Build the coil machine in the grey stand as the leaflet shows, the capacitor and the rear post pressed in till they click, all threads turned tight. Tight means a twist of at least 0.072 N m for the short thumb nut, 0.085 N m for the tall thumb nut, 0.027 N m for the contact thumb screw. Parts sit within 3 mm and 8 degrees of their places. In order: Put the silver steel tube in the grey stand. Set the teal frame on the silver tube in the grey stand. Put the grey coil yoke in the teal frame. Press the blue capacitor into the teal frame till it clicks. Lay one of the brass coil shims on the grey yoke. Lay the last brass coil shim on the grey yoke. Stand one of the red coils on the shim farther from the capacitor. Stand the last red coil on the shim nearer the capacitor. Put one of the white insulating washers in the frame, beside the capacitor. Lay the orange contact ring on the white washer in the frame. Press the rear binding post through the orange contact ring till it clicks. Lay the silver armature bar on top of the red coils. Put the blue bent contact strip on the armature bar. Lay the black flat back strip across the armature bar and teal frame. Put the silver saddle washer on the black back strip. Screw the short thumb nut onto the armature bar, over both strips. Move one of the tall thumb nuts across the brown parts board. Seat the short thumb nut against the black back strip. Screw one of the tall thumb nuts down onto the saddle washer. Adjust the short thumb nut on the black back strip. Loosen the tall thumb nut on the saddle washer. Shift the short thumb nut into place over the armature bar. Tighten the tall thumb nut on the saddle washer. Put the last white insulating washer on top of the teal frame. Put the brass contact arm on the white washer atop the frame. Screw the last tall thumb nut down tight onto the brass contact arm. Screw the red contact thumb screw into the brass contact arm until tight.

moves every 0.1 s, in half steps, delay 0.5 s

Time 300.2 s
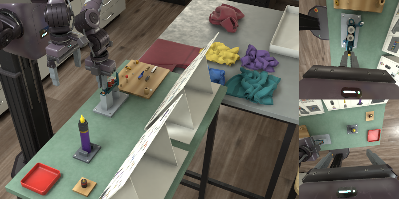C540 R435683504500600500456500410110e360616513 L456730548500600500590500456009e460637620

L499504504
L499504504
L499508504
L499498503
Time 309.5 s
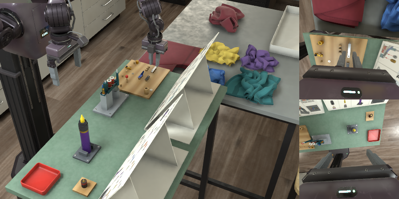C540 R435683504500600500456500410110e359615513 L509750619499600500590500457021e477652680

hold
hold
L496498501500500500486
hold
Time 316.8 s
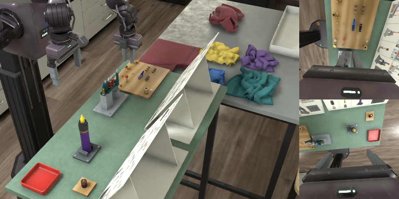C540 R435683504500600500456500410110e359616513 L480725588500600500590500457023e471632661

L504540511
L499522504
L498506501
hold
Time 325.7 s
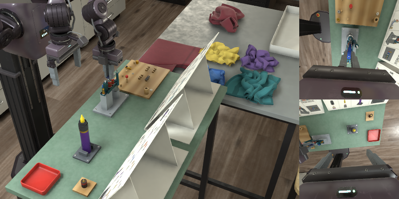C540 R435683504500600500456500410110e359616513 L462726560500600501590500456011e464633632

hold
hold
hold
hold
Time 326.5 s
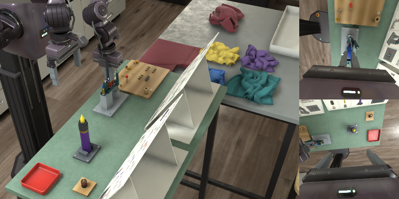C540 R435683504500600500456500410110e359616513 L462728560500600501590500457011e465634631

hold
hold
L499500503500500500510
L499500503500500500507
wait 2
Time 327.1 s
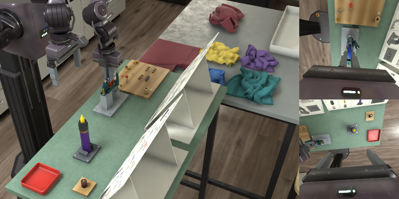C540 R435683504500600500456500410110e360616513 L462728560500600501590500456011e465634632

L499496503
L499478504
L500454506500496500505
L509442514500478500500
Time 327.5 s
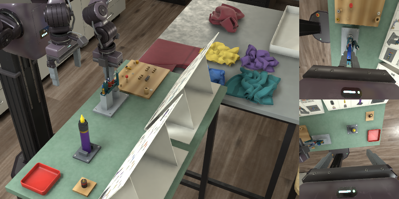C540 R435683504500600500456500410110e360616513 L462728560500600501590500457011e465634632

L521440527500458500500
L537460545500434500500e501480544
L550486560500414500500e512492553
L551506562500406500500e518502551
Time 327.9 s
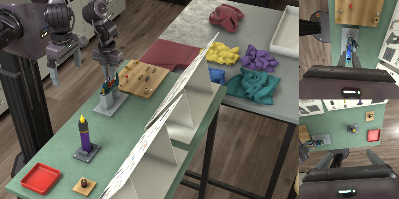C540 R435683504500600500456500410110e360616513 L462725561500600501590501457018e465633632

L548520558500404500500e521512546
L543526551499404498500e527524540
L540530548499404498500e530534537
L537532545500402500500e521526533
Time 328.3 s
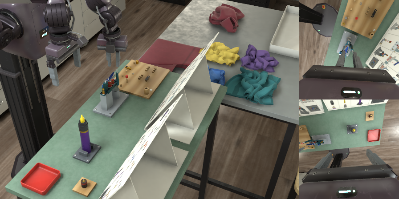C540 R435683504500600500456500410110e359616513 L468715567500600501600500496023e464628640

L537534545500402500500e513518527
L535536545502402499500e517524528
L535538544500404500500e522536529
L534540542499404498500e522540529
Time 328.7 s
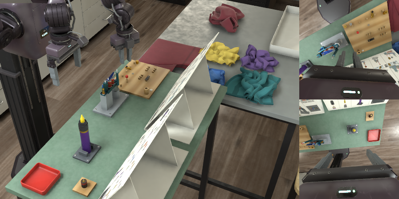C540 R435683504500600500456500410110e359616513 L478719578499600500582501557023e469631651

L534544542501402497500e519542528
L535552544500402500500e519544526
L535558544500404500500
L533562538499414498500
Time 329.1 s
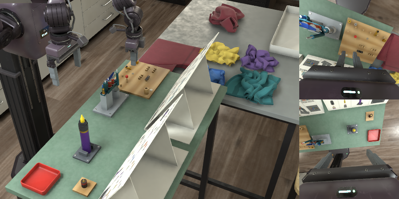C540 R435683504500600500456500410110e359616513 L487728589499600500512501599023e473636659

L527562531499428498500
L515554522500452500500
L508544512500474500500
L502524506499488498500
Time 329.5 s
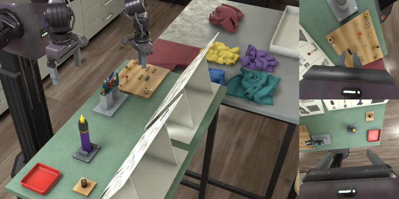C540 R435683504500600500456500410110e359616513 L495737597499600499449500586023e478645666

L499506503
hold
hold
hold
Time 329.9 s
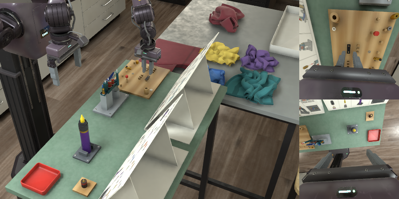C540 R435683504500600500456500410110e359615513 L501752604500600499411500545023e480655671

hold
L498498501
L497498499
hold
hold
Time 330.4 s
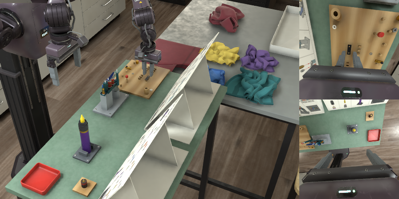C540 R435683504500600500456500410110e359615513 L501754604501600499409501542023e481657671

hold
L499508503
L499516503
L499516503503500501500
L499512503
L498508501500500500500
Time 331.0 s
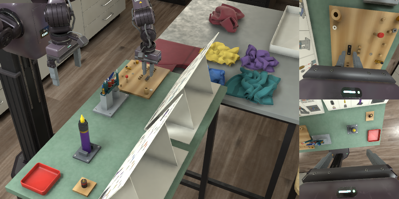C540 R435683504500600500456500410110e359615513 L501754604501600499409501542023e481657670

L496502501
hold
L499498503500500500490
hold
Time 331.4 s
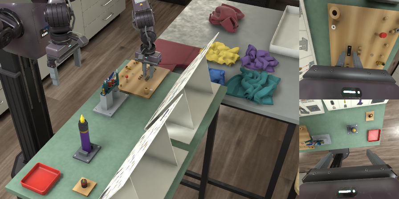C540 R435683504500600500456500410110e359615513 L501757604500600500409500542023e481658670

hold
L498498501
hold
hold
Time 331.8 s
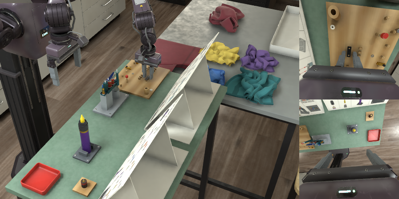C540 R435683504500600500456500410110e359615513 L501758604500600500409500542023e482659669

L498498501500500500495
Le498494494
hold
hold
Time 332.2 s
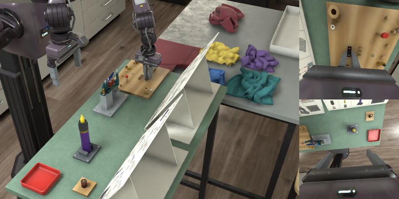C540 R435683504500600500456500410110e359615513 L501758604500600500409500542013e482659669

L497500503499500498496
hold
L499488503
L498468501
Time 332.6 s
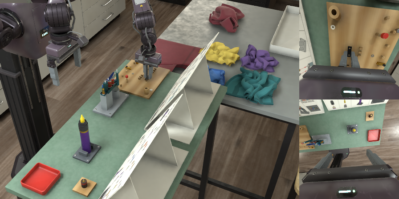C540 R435683504500600500456500410110e359615513 L501758604500600500409500542012e482659669

L492444494
L483426485e491464492
L473418473e488454481
L465418463e484444469
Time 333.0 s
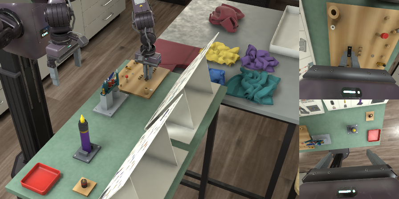C540 R435683504500600500456500410110e359615513 L501758604501600500409501542012e481659669

L458424454501502502500e479438459
L455430449e477442453
L450438447e479454452
L446444442e473454448
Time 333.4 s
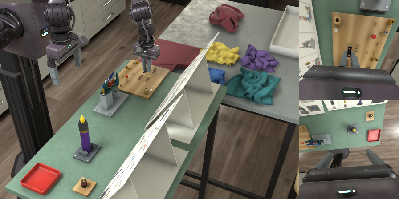C540 R435683504500600500456500410110e359616513 L499745602501600500409501542012e480653670

L443450440e472460444
L442454436e474470443
L439462433e468468439
L437470432e465474436
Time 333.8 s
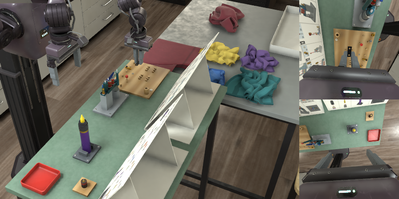C540 R435683504500600500456500410110e359616513 L490728591500600500410500543012e475640663

L439482433499502498500
L442500436
L450516449
L466532465
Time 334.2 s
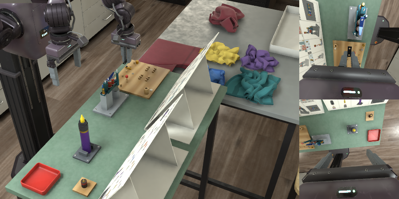C540 R435683504500600500456500410110e359616513 L477718576500600500410500543012e469631651

L481538481
L492532494
L496520501
L497508505
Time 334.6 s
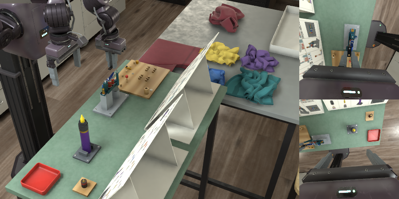C540 R435683504500600500456500410110e359616513 L466715563501600500410501544012e463628637

hold
hold
hold
hold
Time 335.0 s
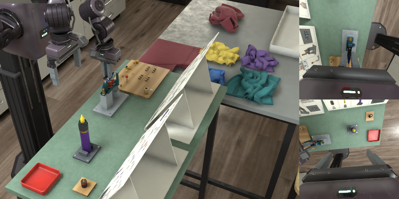C540 R435683504500600500456500410110e360616513 L461722557501600500410500544012e463632630

hold
L499500504
hold
L499498504
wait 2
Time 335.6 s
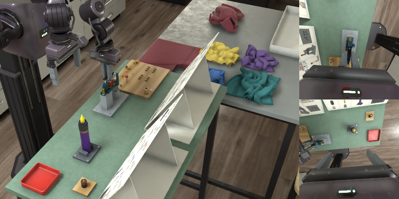C540 R435683504500600500456500410110e359616513 L461724557501600500410501544012e463633630

hold
L499502504
L498506507
L498508507
L499506504
L499506503
L499506503
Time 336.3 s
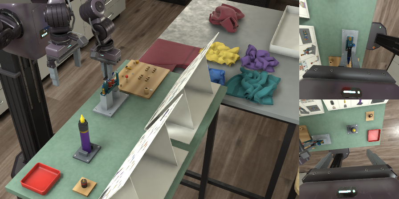C540 R435683504500600500456500410110e359616513 L461724557501600500410501544012e464633630

L499508503
L499508504501500502500
L499506504
hold
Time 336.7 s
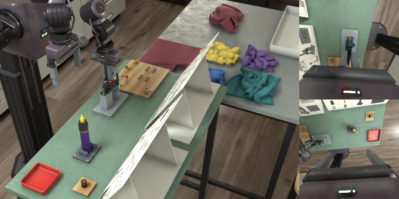C540 R435683504500600500456500410110e359616513 L461725558501600500410501544012e464634631

hold
hold
hold
hold
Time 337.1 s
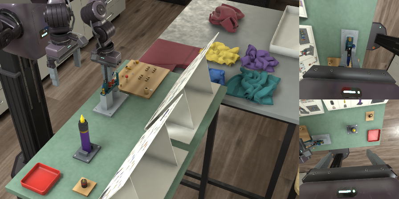C540 R435683504500600500456500410110e360616513 L461727558500600500410500544012e465635630

hold
L497500503
hold
hold
hold
L499498503500500500510
L499498503500500500507e495494497
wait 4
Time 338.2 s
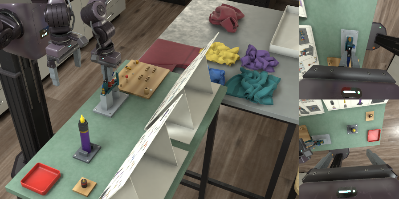C540 R435683504500600500456500410110e359616513 L460727558500600500410500544012e465635630

L499486504
L499462504
L503446516
L511442534
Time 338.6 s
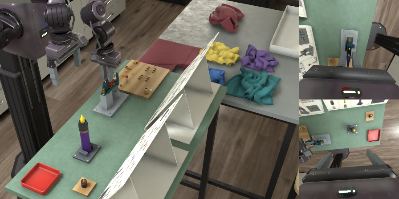C540 R435683504500600500456500410110e359616513 L460727558500600500410500544022e464634630

L521458559500500500503
L532486582
L538512595e524502583
L537532597e523510581
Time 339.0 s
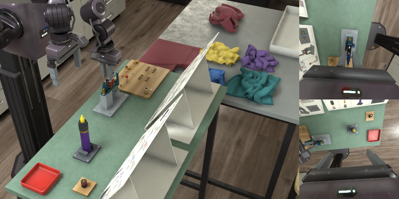C540 R435683504500600500456500410110e359616513 L461723558500600500410500544019e463632631

L535544592e523518574
L532552588e520524569
L530558583e518528564
L530562581e517532560
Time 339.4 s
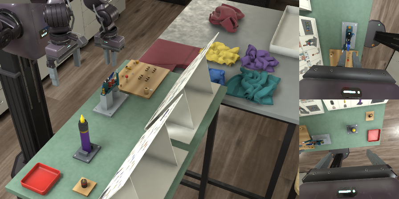C540 R434683504500600500456500410110e360616513 L464715567500600500410500544019e465628644

L528568577e515536554
L527574571e519548553
L523574560e522558543
L517570547e518554530
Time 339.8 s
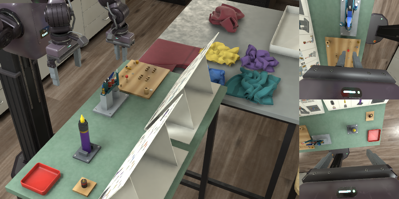C540 R435683504500600500456500410110e359616513 L473724590500600500410500544022e470632662

L510562532e517552520
L505552517e515544508
L500534506
L499512503
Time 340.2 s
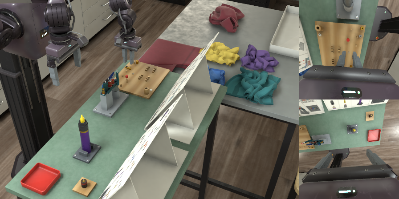C540 R435683504500600500456500410110e359616513 L480740607500600500410500544022e474640675

L498500501
hold
hold
hold
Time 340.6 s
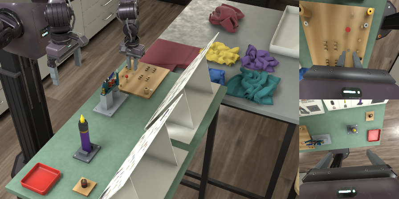C540 R435683504500600500456500410110e359616513 L483754614500600500410500544022e477652680

hold
L499498498
hold
hold
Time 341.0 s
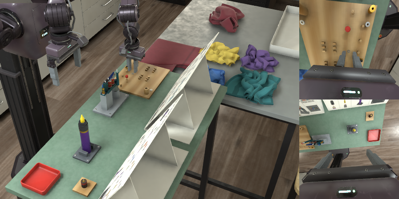C540 R435683504500600500456500410110e359616513 L483756614500600500410500544022e478653680

hold
L498510501
L497522499
L497518499
L498510501
L499506503
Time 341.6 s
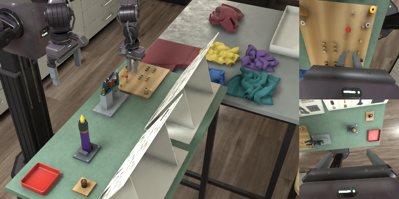C540 R435683504500600500456500410110e359616513 L483756614500600500410500544022e478653679

L497508503500500500492
L497508503500500500500
hold
hold
